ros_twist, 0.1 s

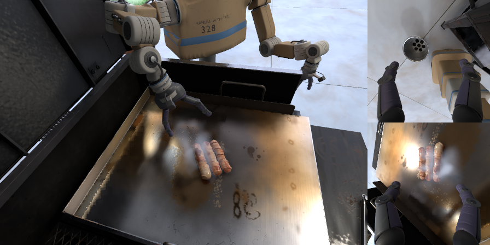R 531 -418 333, 32 33 -89, -24 -88 -41, 123, tips 0 -70 147, 0 69 147. L 452 279 112, 0 0 -100, 0 -100 0, 126, tips 0 75 146, 0 -74 147. Camera 944 -624 806, -64 29 -71, 47 88 -6

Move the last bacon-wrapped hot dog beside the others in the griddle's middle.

right_twist: {linear: {x: -0.018, y: 0.004, z: 0.034}, angular: {x: 0.00, y: 0.00, z: 0.00}}
right_gripper: {position: 0.126}
right_thumb: {thumb_x: 0.000, thumb_y: -0.025, thumb_z: -0.012}
right_index: {index_x: 0.000, index_y: 0.000, index_z: 0.000}
left_twist: {linear: {x: 0.000, y: 0.000, z: 0.000}, angular: {x: 0.00, y: 0.00, z: 0.00}}
left_gripper: {position: 0.126}
left_thumb: {thumb_x: 0.000, thumb_y: 0.000, thumb_z: 0.000}
left_index: {index_x: 0.000, index_y: 0.000, index_z: 0.000}
